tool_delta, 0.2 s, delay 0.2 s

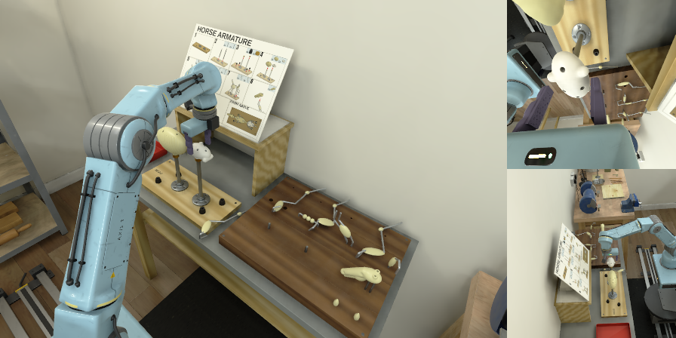R -118 493 762, 1 100 0, 61 -1 79, 62. Base. Camera 714, 3 61 79, 100 -6 0

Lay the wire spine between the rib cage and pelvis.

R456517482 B500500500
